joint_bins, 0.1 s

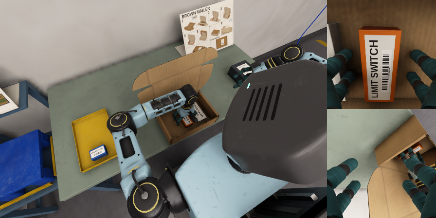R joints 75 122 -73 131 131 -66 -129, 325 -342 990, 29 54 -79, -70 69 21, 64, tips 19 -40 131, 19 40 131, -19 40 131, -19 -41 131. L joints 74 7 -91 98 75 -89 2, 353 -65 822, -1 0 -100, 0 100 0, 78, tips 18 47 131, 19 -47 131, -19 -48 131, -19 47 131. Torso joints 643. Base. Camera 67 186 1561, 46 -21 -87, -46 -89 -3

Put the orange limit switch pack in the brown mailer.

128 128 128 128 128 128 128 147 128 128 128 128 128 128 128 128 128 128 128 128 131 128 132 130 132 124 129 182 128 128 128 128 128 128 128 128 128 128 128 128 128 128 128 128
